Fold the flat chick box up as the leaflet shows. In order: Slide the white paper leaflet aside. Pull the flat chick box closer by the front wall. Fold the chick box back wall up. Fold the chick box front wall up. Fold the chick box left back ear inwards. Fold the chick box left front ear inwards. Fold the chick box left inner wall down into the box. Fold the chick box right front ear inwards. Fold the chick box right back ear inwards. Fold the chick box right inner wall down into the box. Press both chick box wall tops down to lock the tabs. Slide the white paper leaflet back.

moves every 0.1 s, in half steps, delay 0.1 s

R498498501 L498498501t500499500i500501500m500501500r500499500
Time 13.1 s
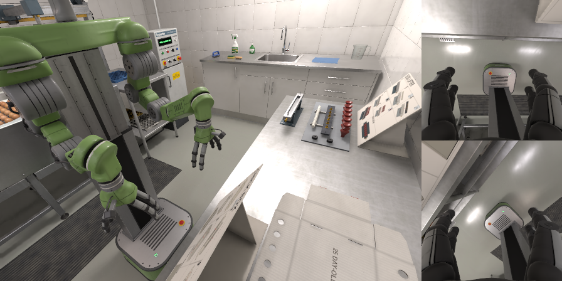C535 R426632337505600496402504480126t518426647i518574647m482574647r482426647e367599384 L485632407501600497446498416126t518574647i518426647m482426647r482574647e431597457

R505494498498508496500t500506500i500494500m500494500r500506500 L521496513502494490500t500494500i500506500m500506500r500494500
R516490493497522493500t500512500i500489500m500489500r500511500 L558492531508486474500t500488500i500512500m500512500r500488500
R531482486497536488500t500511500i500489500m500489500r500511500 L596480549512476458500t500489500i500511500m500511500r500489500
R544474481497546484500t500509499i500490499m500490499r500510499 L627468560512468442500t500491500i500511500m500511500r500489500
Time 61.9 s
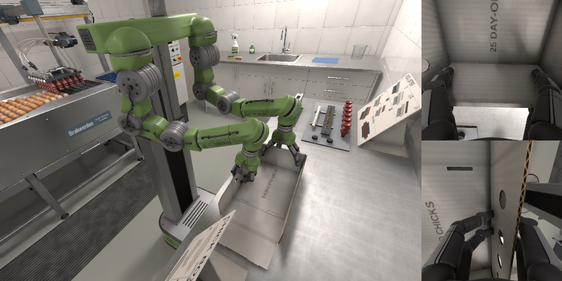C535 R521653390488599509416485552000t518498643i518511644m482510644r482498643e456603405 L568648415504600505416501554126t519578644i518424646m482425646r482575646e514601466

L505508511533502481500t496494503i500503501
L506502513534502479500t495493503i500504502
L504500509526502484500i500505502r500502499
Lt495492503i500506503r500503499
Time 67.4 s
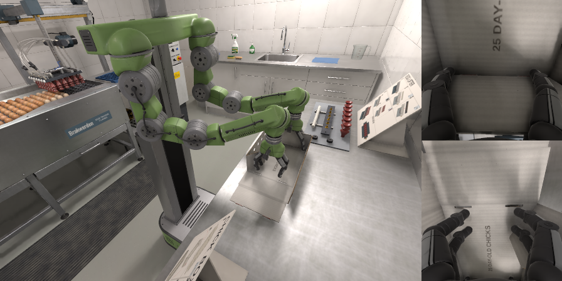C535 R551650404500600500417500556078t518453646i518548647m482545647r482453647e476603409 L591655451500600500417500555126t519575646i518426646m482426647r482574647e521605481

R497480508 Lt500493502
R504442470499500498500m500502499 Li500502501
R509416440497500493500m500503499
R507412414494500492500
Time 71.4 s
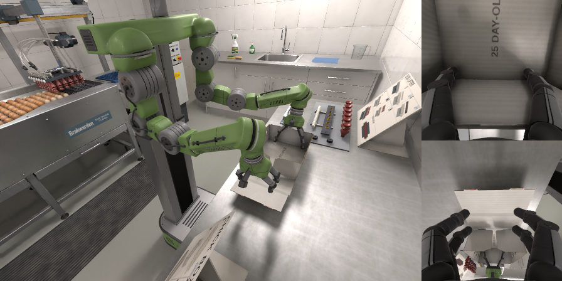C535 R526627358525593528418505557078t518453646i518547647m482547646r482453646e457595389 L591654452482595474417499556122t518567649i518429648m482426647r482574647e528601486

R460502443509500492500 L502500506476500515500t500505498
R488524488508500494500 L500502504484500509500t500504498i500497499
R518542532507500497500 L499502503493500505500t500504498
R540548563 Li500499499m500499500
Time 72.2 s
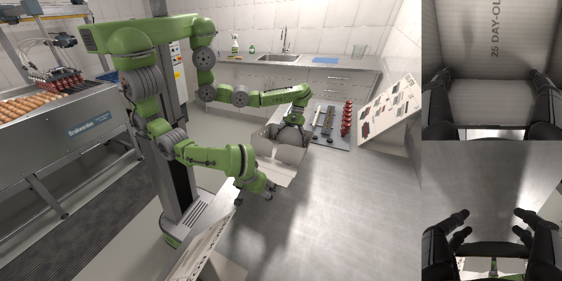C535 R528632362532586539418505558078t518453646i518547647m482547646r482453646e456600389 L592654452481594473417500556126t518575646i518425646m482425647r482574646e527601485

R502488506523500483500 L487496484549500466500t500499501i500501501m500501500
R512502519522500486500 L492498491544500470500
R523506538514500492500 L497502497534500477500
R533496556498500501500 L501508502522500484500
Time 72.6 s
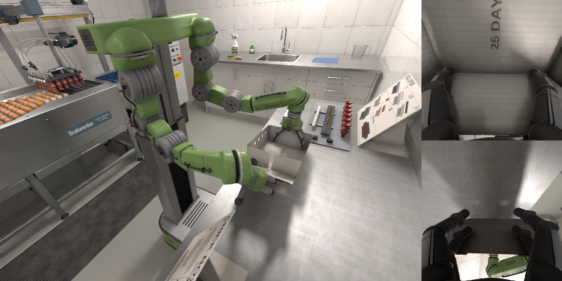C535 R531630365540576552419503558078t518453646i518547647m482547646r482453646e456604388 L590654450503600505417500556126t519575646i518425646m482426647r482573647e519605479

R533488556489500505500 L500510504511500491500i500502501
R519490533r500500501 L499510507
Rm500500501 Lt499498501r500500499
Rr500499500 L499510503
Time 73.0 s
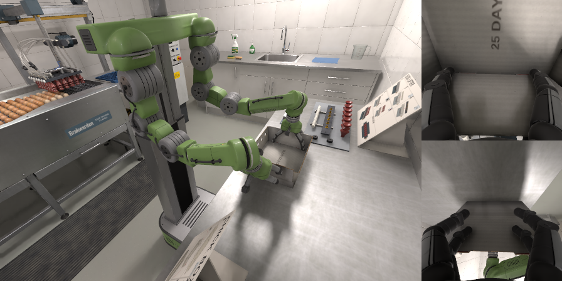C535 R536628373539579548419505558078t518453646i518547647m482547646r482453647e457604391 L591655451508599512417500556126t519575646i518425647m482426647r482573647e518605479

Rr500500499 Lt499497501
R508492514498500505500 Lr500501499
R530476546489496515500m500499500
R546478567483494520500 Lr500501500
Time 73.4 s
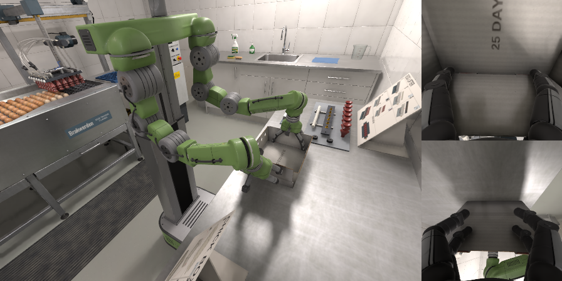C535 R537627375536580547418503558078t518453646i518547647m482547647r482453646e460602392 L591655451508599512417500556126t518576646i518425647m482426647r482573646e518606479

R543510564485498515500 Lt500496502i500502500
R533536551492500508500r500500501 Lr500501500
R526534541500500500500 Lt500495502
R523520538 Li500502501
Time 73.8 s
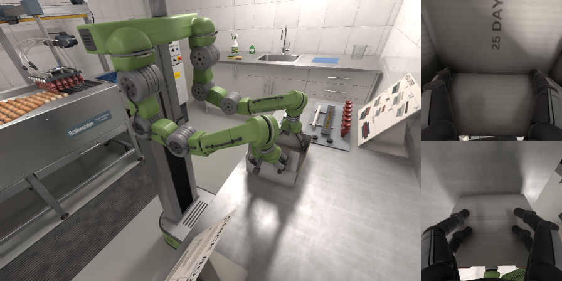C535 R546630387527587541417500556078t518453646i518547647m482547647r482453646e465603396 L591655451508599512417500556126t518576646i518426646m482426647r482574646e518605478

R519512533
R516508528 Lt500495502
R508508514 Li500503501
R499510503498500501500m500500499 Lt500494502
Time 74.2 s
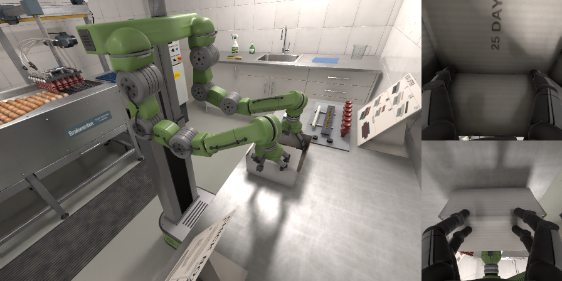C535 R549632393528587541417500556078t518453646i518547647m482547647r482453647e466605397 L591655451508599512417500556126t518575646i518425646m482426647r482574646e519605478

R494516496495500504500 Lr500500501
R493520494489500509500r500501500 Li500503502
R497524499482500514500
R502526504477500517500m500501501 Lt500494502i500504502
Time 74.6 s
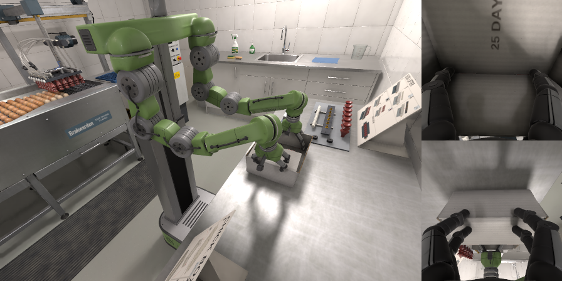C535 R549634392525590536417501556078t518453646i518547647m482547646r482452646e467604398 L591655451508599512417500556126t518575646i518425646m482426647r482575647e519605478

R503526507472500521500 Lr500499500
R503522507474500520500
R502520504483500512500m500500502 Lt499493503r500499500
Rr500502501 Li500505502
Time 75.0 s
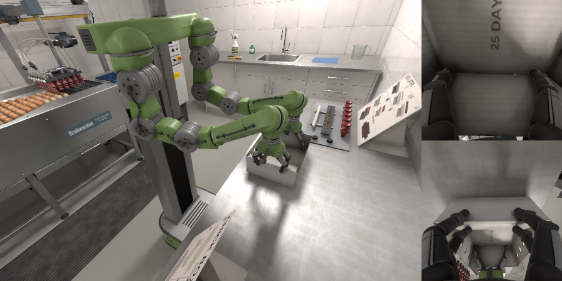C535 R549637393513597521417500555078t518453646i518547647m482548646r482452646e471601401 L591655451508599512417500556126t519575646i518425646m482426647r482574647e519605478

R496510495
Rr500501500
Rm500498501 Lt499492503
hold
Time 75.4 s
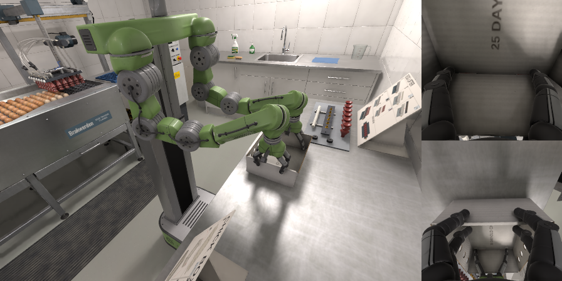C535 R550637393513597520417500556078t518453646i518547647m482548647r482453647e471601401 L591655451508599512417500556126t518575647i518425647m482426647r482574647e519605478

R496508495 Lr500500499
R496514495491500504500m500498500 L499512503496500502500
R497522497482500510500 L499514503488500507500r500501499
R500526500480498513500 L500516504484500509500
R500526500480498513500 L501518506484500509500t500491502r500501500
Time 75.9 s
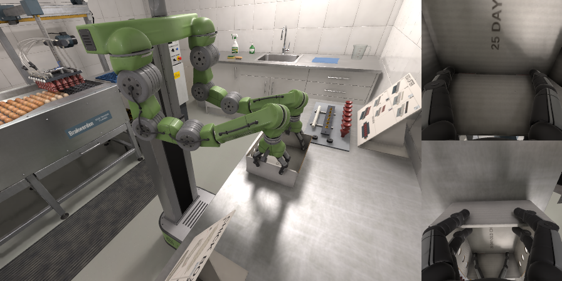C535 R549640393508599513417500556078t518453646i518547647m482547647r482454647e473600403 L591655451504600506417500556126t518575647i518425647m482426647r482573646e520605480

R499526498479500511500m500499500 L500516504490500507500i500505501
R498526496477500512500r500499500
R495516493467500521500e526492519 Lt501491503
R489504485458498529500
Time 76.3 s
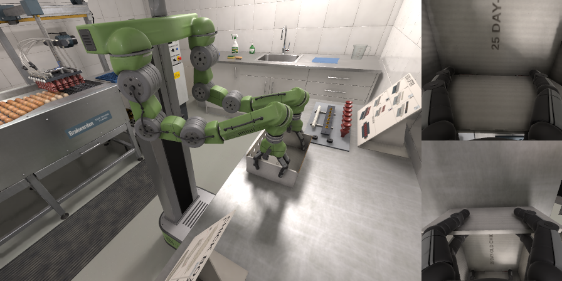C535 R550644394498600497417500556078t518453646i518547647m482547646r482454646e478598406 L591655451500600500417500556126t518575646i518426646m482426647r482574646e521604480

R492512486480498513500 Lt501491503
R495528489508498494500m500500501 Li500506502
R495540493515500489500i500501499 Lt500490504
R496544495t500500501r500500501 Li500506503
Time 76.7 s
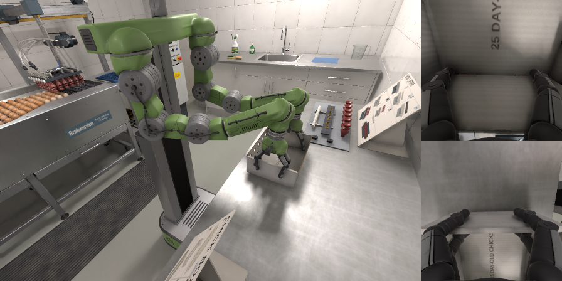C535 R549645393496600493417500556078t518453646i518547647m482547646r482453646e477600406 L591655451500600501417500556126t518574646i518425646m482426647r482574646e521604480

R493530494491500508500m500500501
R492514491476500519500i500499500
R490506487468500522500
R488500488470500522500t500502500m500500501r500501501 Li500507503
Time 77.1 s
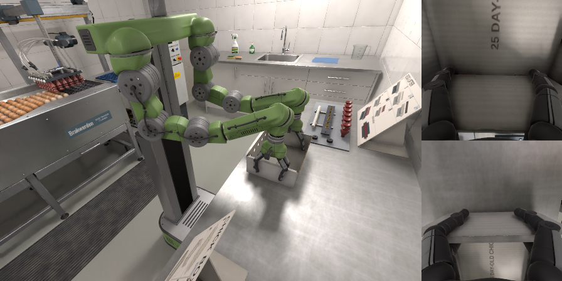C535 R549648393491599486417500556079t519452647i518547646m482547646r482452647e480598408 L591655451500600501417500556126t518574647i518425646m482426647r482574646e521604480

R491498489478500516500
Rt499501500
R494512492494498502500r500502500
R494526492498498501500 Lt500489503
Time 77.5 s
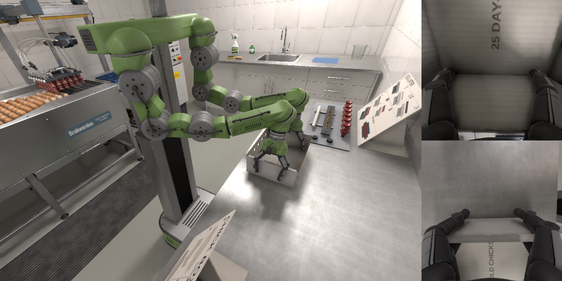C535 R548647392484596477417500556077t518453647i518547646m482547647r482452647e482597409 L591655451500600500417500556126t519575646i518426647m482426647r482574646e521604480

R494526492i500500501
hold
Rt501500499
Ri500496501
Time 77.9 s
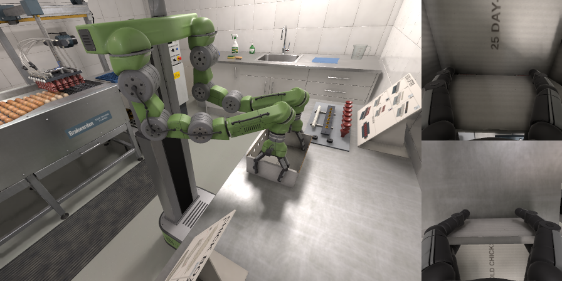C535 R549648392486596478417501556081t518453647i518550646m482547647r482453647e482598409 L591655451500600501417500556126t518574646i518425647m482426647r482574646e521604480

R492520492497500503500 Li500507502
R494520496509500496500i500495501 L492506501i500508502
R497520499526498484500 L482494499
R499500503531498480500i500496500 L482470499t501492503
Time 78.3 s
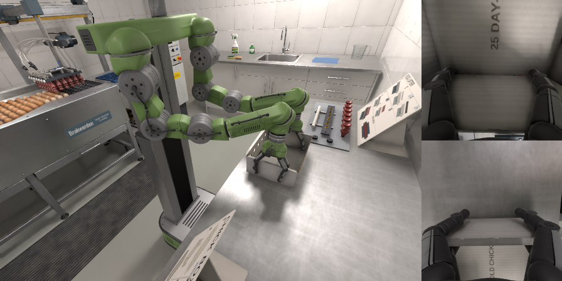C535 R549650392489598484417500556078t519453646i518547647m482547647r482453647e478601407 L590655451500600501417499556126t518571647i518427647m482426647r482574646e520604481

R497472503525500483500t500500501 L488444498i500504502
R497444503515500489500i500501500r500499500 L494424501t500506499i500497500e507478497
R496426502505500496500i500502500 L496418502t500508497i500494498
R497426497m500500499 L500424504t500508497
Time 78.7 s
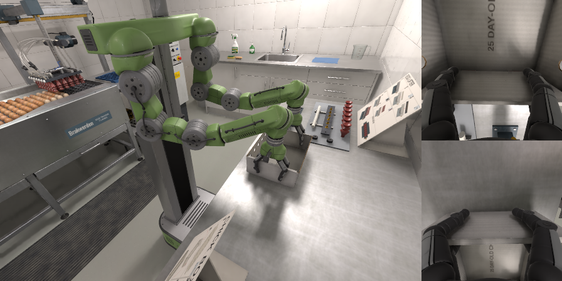C535 R549642393500600500417500555076t519453647i518545647m482547647r482454647e476598405 L588643451500600500417500556122t519568649i518430648m482426647r482574646e520599480

R495436493e503450497 L502436506e507474497
R490458487 L507458510
R485484480 L512482517i500499500
R487506484 L507506517
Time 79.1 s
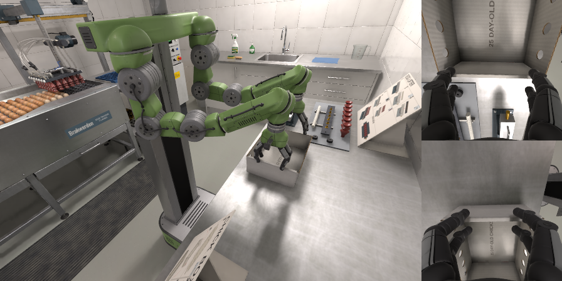C535 R548631391500600500417500556077t519453647i518546647m482547646r482453647e475591404 L590631453500600500417500556126t519574647i518427647m482426647r482574646e522594480

R493518494 L501518506
R496528500 L498528501
R496534502 L498532501
R497536499m500500501 L496534502
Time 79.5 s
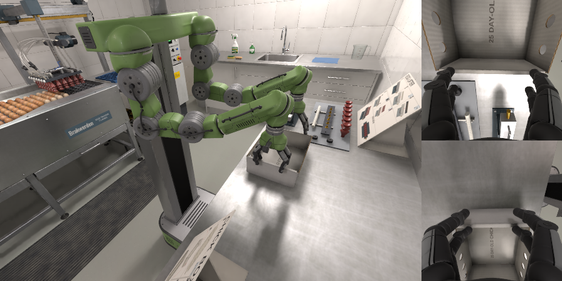C535 R547633390501600500417501555077t519453647i518546647m482547645r482453646e475593403 L591633454500600500417501556126t519576646i518426647m482426647r482574646e523596481

Lt499497501
Rm500501503r500501501 Lt499495502i500502501
R499532498 L502528499i500503501
R499516498 L502510499t500493503
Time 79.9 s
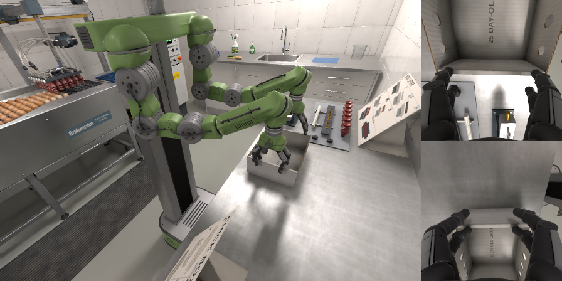C535 R547633390502600501417501555077t519453647i518546647m482547645r482452646e475593403 L590634454500600499417500556126t518578645i518424646m482426647r482574646e523596481

R499494498m500501503 L500488500i500504501
R500490500r500502501 L502482499t500493503i500504502
R498492501m500501501 Lt500497502
Rm500500499 L494492501t500502499i500499500
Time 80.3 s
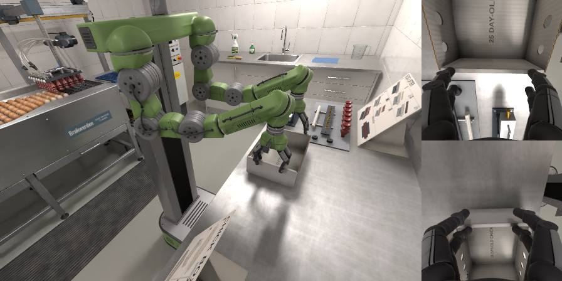C535 R548632389500600501417499556077t519453647i518546647m482548648r482453647e475592403 L591632454499600500417499556126t518571648i518427647m482426647r482574646e523594481

Rr500499500
Rr500499500
Lt500501500
Lt500501500
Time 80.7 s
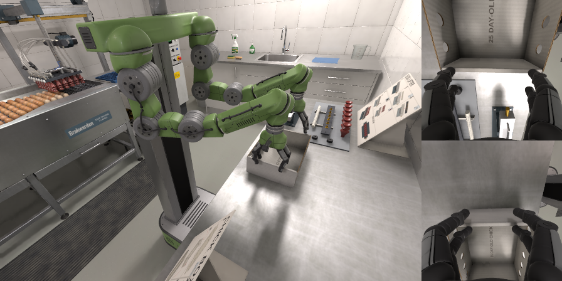C535 R547631390500600500417500556077t519453647i518546647m482547647r482453647e475592403 L590631454500600500417500556126t518573647i518426647m482426647r482574646e522594481

R498500496 L499502498
hold
hold
R496500502
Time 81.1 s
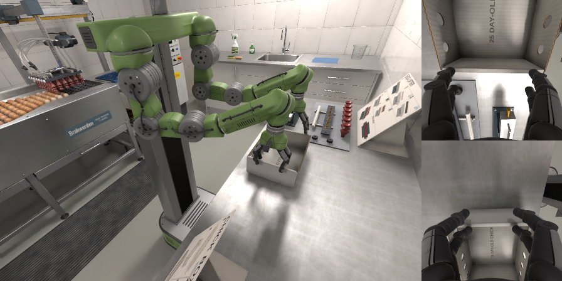C535 R547631389500600500417500556077t519453647i518546647m482547647r482453647e474592403 L591632454500600500417500556126t518574647i518426647m482426647r482574646e522594481

hold
R499488494498500494500 L498490496494500501500t500495500i500504500m500505500r500495500
R501456482492500486500 L498468490476498504500t500490500i500510500m500510500r500489500
R500428465486500478500 L489448479458496509500t500488500i500511500m500512500r500488500
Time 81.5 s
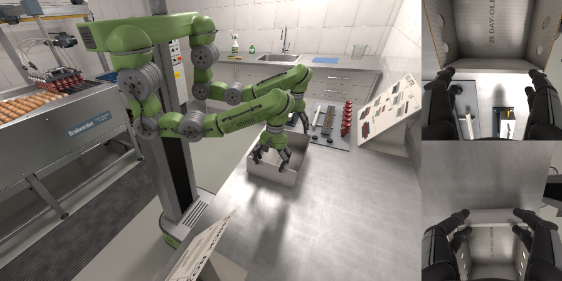C535 R547630388503600499417503556077t519453647i518546647m482547647r482453647e473591403 L591630453499600496417502556126t518571647i518429647m482429647r482571647e523592482

R499412446482500473500 L474434459446496517500t500490500i500511500m500511500r500488500
R494408431482500473500 L455434436442496523500t500493500i500511500m500511500r500488500e498482516
R494410420482498473500 L439444418448496527500t500495500i500511500m500511500r500488500e492504508
R493416414483498475500 L426460403459496531500t500495500i500511500m500511500r500488500
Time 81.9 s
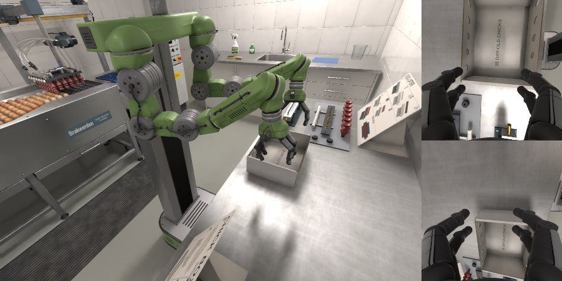C535 R548610375522596486420526553077t519453647i518546647m482547647r482453647e469589401 L584617442488590458414512550098t518558647i518444647m482444647r482555647e521588486

R494418409483500477500 L418476396469498533500t500494500i500511500m500511500r500488500
R491422408483500477500 L412488396477500532500t500493500i500511500m500511500r500488500
R489424409485500476500 L410494397481500532500t500492500i500511500m500511500r500488500
R487426408485500476500 L408500396486500532500t500491500i500511500m500512500r500488500
